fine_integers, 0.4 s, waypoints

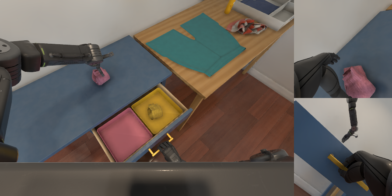R 246 -68 33, 52 42 -74, 58 46 67, 0, tips 13 44 100, 18 47 103, 4 42 102, -10 46 101, -23 56 91. L 634 269 205, 0 1 -100, -79 -61 0, 81, tips 12 25 95, 18 -103 95, 4 -103 97, -10 -104 93, -24 -99 77. Base. Head 0 60. Camera 122 0 778, 50 0 -87, 0 -100 0
24647,-6839,3278,11684,24051,9301,0,1265,4390,10028,1823,4670,10345,362,4210,10173,-1043,4568,10096,-2337,5608,9141,63434,26880,20467,-28151,13820,41,8060,1242,2464,9543,1754,-10338,9541,353,-10345,9680,-1022,-10385,9321,-2402,-9938,7654,0,0,0,-17,10485

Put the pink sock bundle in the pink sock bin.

24479,-7014,3860,11682,23989,9254,0,1983,7525,7465,1626,2743,9296,354,3821,9912,-991,4188,9922,-2347,5251,9060,63702,26774,15709,-28082,14057,-5,8060,1204,2421,9546,1755,-10362,9469,353,-10321,9666,-1025,-10476,9363,-2359,-9972,7648,-26,-8,-2,-27,10487
